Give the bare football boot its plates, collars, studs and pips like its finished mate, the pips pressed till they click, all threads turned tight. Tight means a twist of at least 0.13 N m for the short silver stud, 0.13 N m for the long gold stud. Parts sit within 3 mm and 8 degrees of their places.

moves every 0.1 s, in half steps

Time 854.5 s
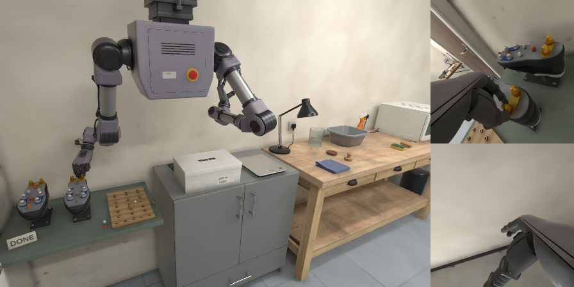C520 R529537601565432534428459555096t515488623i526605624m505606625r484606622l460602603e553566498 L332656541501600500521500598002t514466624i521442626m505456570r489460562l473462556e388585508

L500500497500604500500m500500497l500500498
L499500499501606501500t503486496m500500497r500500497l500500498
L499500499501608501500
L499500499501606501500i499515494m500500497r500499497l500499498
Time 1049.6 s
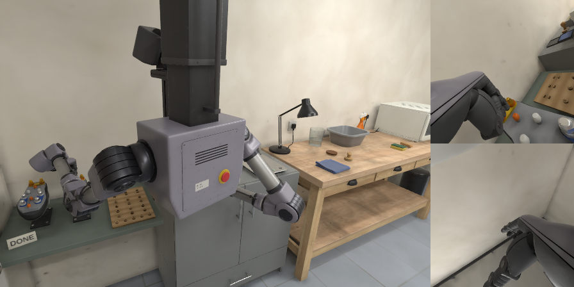C520 R526607543553432550415459534096t515488623i526605624m505606625r484606622l460602603e577636450 L330649529503594534493534406000t521456580i520454624m505457574r489460566l473463560e387628442

L498490460497526499500
L495496450498530501500
L496506456500530500500
L500514466502522499500
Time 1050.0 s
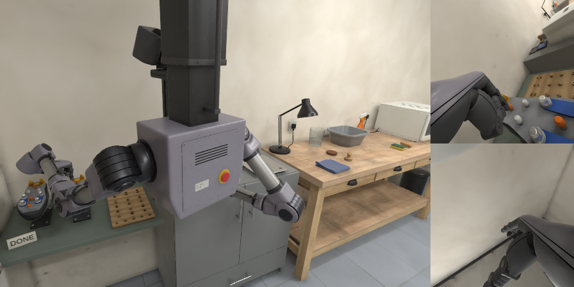C520 R526607543553432550415459534096t515488623i526605624m505606625r484606622l460602603e577636450 L330649519509594532474534410000t521456580i520454624m505457574r489460566l473463560e381626437

L500512479502512499500
L501510490502506499500
hold
hold
hold
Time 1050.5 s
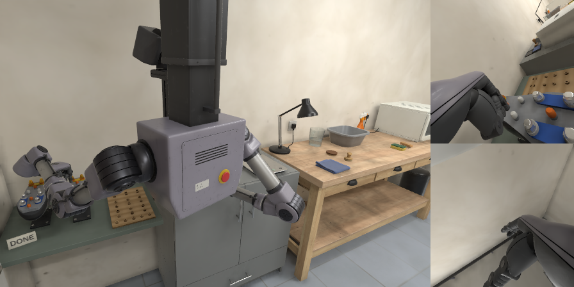C520 R526607543553432550415459534096t515488623i526605624m505606625r484606622l460602603e577636450 L330651518511594533470535411000t521456580i520454624m505457574r489460566l473463560e379625435

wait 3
L500508500
L500516500
L500518500
L500516500
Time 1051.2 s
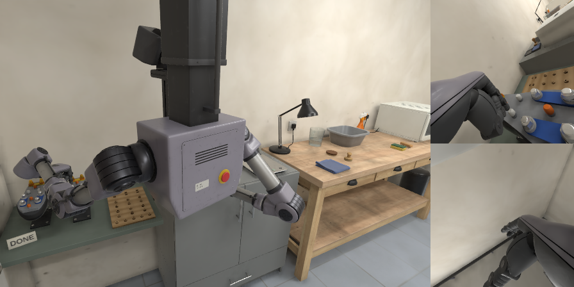C520 R526607543553432550415459534096t515488623i526605624m505606625r484606622l460602603e577636450 L330653518511594533470535411000t521456580i520454624m505457574r489460566l473463560e380626435

L500514500
L500514500
L501516497
L503524494
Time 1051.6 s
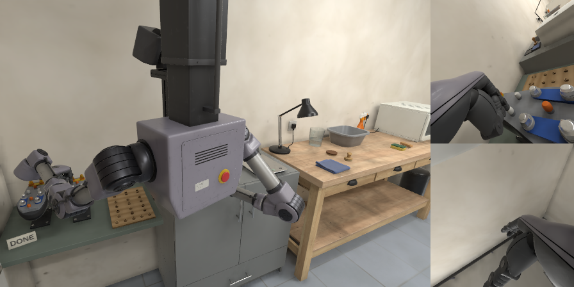C520 R526607543553432550415459534096t515488623i526605624m505606625r484606622l460602603e577636450 L330655518511594533470535411000t521456580i520453624m505457574r489460566l473463560e380626435

L507530492497500499500i500499500
L508538489
L509536491
L509536491
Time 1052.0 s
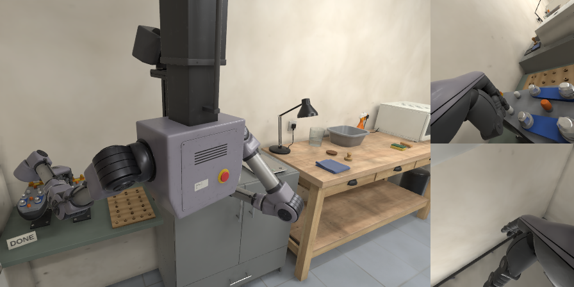C520 R525607543553432550415459534096t515488623i526605624m505606625r484606622l460602603e577636450 L330656518511593534470536411000t521456580i520453624m505457574r489460566l473463560e380627434

hold
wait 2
L508536493
hold
L509536491
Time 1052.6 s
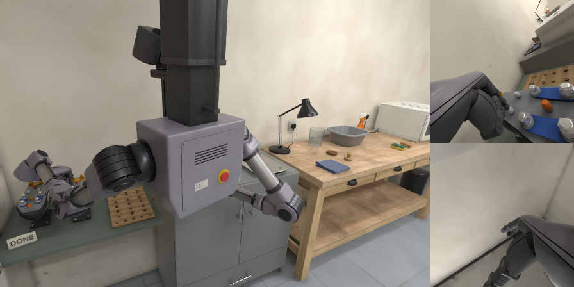C520 R525607543553432550415459534096t515488623i526605624m505606625r484606622l460602603e577636450 L330656518511593534470536411000t521456580i520453624m505457574r489460566l473463560e380627434

L508536486
L512536489
L514536492i500499500
Li500499500
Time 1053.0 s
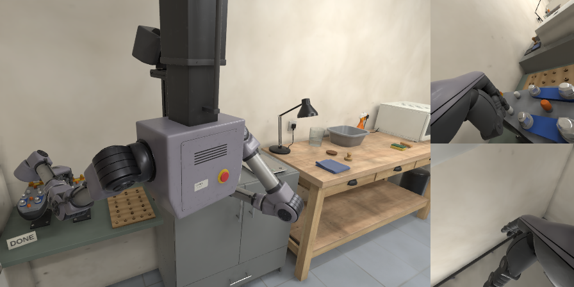C520 R525607543553432550415459534096t515488623i526605624m505606625r484606622l460602603e577636450 L330656518510593534470536411000t521456580i520453624m505457574r489460566l473463560e381627434

L510536492
L509536491
hold
Li500498500
Li500498500
Li500497500
hold
Li500497501
Li500496501
L510534492
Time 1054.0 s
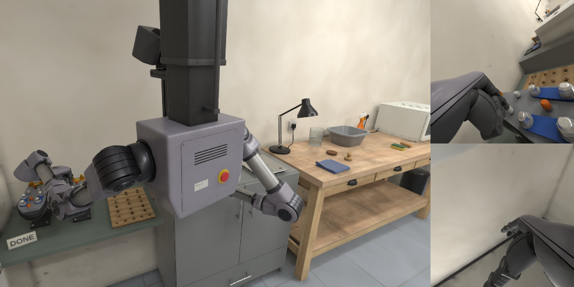C520 R525607543553432550415459534096t515488623i526605624m505606625r484606622l460602603e577636450 L330656518511593534470536411000t521456580i520452625m505457574r489460566l473463560e380627434

L507518496i500496501
L502502499
L501492502i500495501
L501484502
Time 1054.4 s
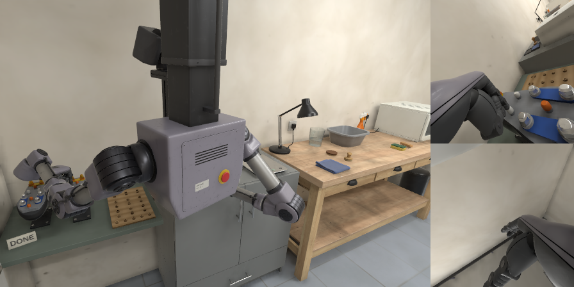C520 R526607543553432550415459534096t515488623i526605624m505606625r484606622l460602603e577636450 L330655517511594532470534411000t521456580i520452625m505457574r489460566l473463560e380626435

L501476502
L500474500i500499500
L500480500i500501500
L500490500i500501500
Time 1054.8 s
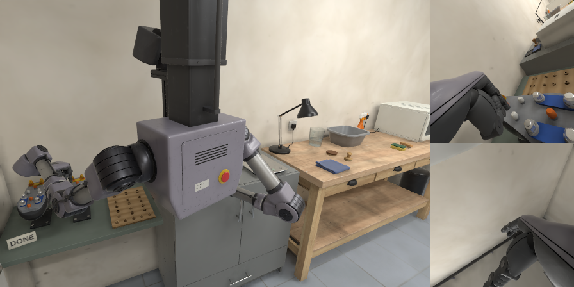C520 R526607543553432550415459534096t515488623i526605624m505606625r484606622l460602603e577636450 L330650518511594532470534411000t521456580i520453624m505457574r489460566l473463560e379625435

L500496500
hold
hold
hold
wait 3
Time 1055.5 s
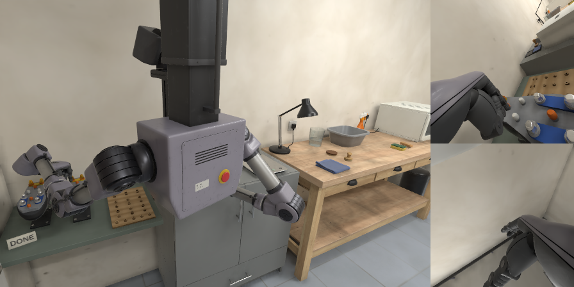C520 R526607543553432550415459534096t515488623i526605624m505606625r484606622l460602603e577636450 L330650518511594532470534411000t521456580i520453624m505457574r489460566l473463560e379625435

L503476496
L508448493
L521422484
L537414473
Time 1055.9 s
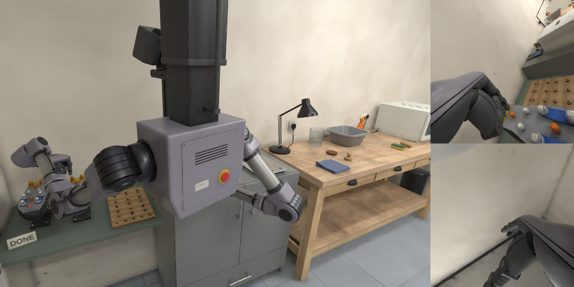C520 R526607543553432550415459534096t515488623i526605624m505606625r484606622l460602603e577636450 L333637515511594533470534411000t521456580i520453624m505457574r489460566l473463560e379626434

L553416459
L560426456
L556450460
L546474468
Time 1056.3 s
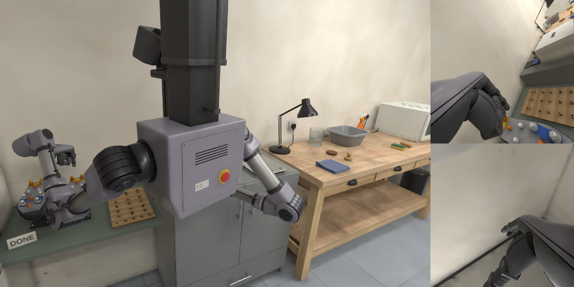C520 R526607543553432550415459534096t515488623i526605624m505606625r484606622l460602603e577636450 L345624507510594532471534411000t521456580i520453624m505457574r489460566l473463560e380631427

L531496478
L516508487
L504510495
hold
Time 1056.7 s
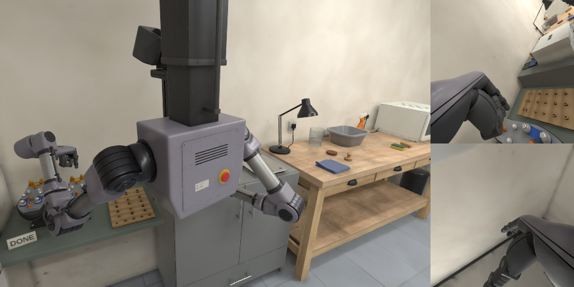C520 R526607543553432550415459534096t515488623i526605624m505606625r484606622l460602603e577636450 L348625504511594532470534411000t521456580i520453624m505457574r489460566l473463560e381634423

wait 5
Lt500500502i500497501
Lt499502518i502482504m500499511r500501505l500500501
Lt497519539i503464505m500490532r500499525l501502514
Lt496542540i504455501m500462546r499473550l499490538
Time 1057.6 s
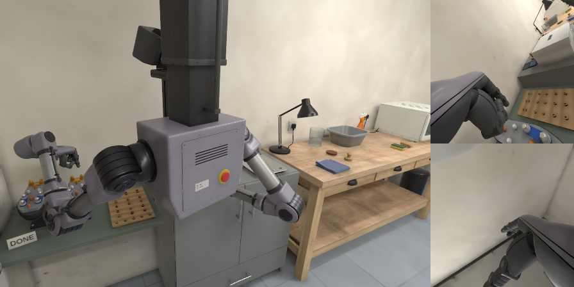C520 R526607543553432550415459534096t515488623i526605624m505606625r484606622l460602603e577636450 L348625504511594532470534411000t519459601i522437629m505456589r489462576l473464564e381634423

Lt496552523i504461497m500441536r496446547l492457546
Li503473495m500457517r495438525l487437526
Lt499518497m500476501r497466506l490452505
Lm500489499r499485499l495476494
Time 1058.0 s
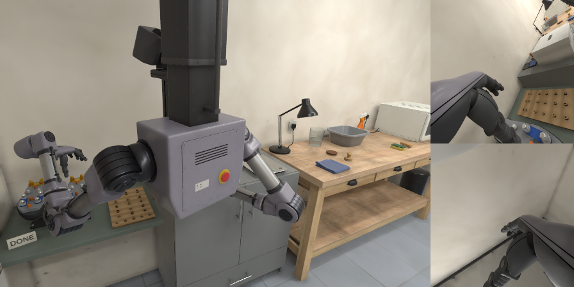C520 R526607543553432550415459534096t515488623i526605624m505606625r484606622l460602603e577636450 L348625504511594532470534411096t515510624i526397625m505401626r485401623l462407607e381634423

Lr499493499l498492496
Ll499495498
hold
Ll500500501
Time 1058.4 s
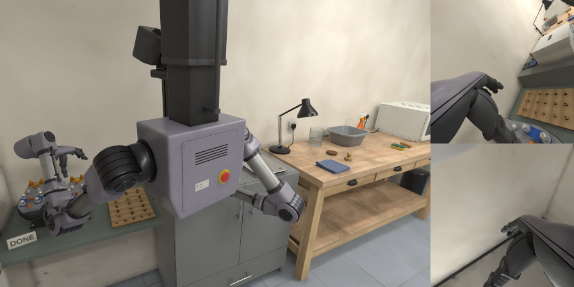C520 R526607543553432550415459534096t515488623i526605624m505606625r484606622l460602603e577636450 L348625504511594532470534411096t515512623i526395625m505394625r484394622l460398603e381634423

Ll500500501
hold
Ll500499500
hold
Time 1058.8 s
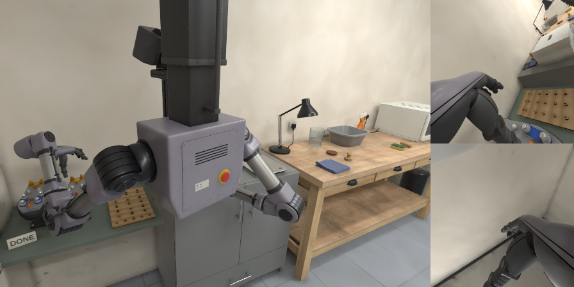C520 R526607543553432550415459534096t515488623i526605624m505606625r484606622l460602603e577636450 L348625504511594532470534411096t515512623i526395625m505394625r484394622l460398603e381634423

hold
hold
hold
hold
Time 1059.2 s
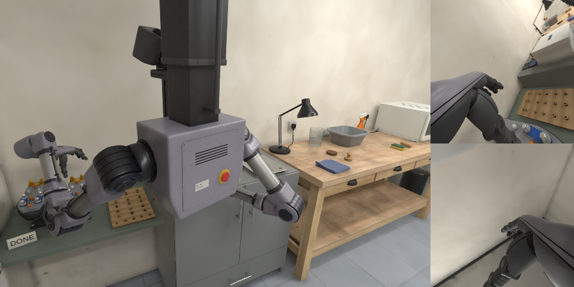C520 R526607543553432550415459534096t515488623i526605624m505606625r484606622l460602603e577636450 L348625504511594532470534411096t515512623i526395625m505394625r484394622l461399604e381634423

hold
hold
hold
hold
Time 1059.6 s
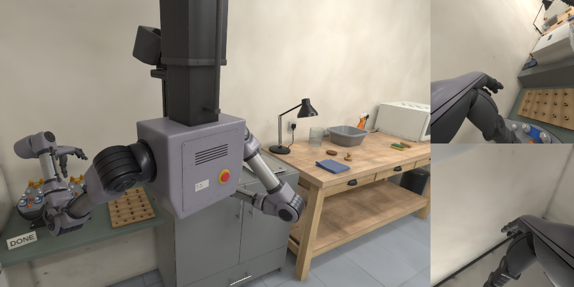C520 R526607543553432550415459534096t515488623i526605624m505606625r484606622l460602603e577636450 L348625504511594532470534411096t515512623i526395625m505394625r484394622l461399604e381634423

hold
hold
hold
hold
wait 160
done
